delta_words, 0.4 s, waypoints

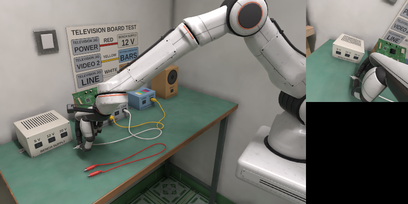R -265 482 658, -22 97 -14, -54 0 84, 0, tips 24 51 155, 26 79 156, 9 62 95, -14 59 84, -30 57 76. Base. Camera 508, 0 41 91, 100 0 0

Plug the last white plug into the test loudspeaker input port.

R right 9 up 8 away 4 tipaway 0t500502499i500497499m500500500r500500500l501500500
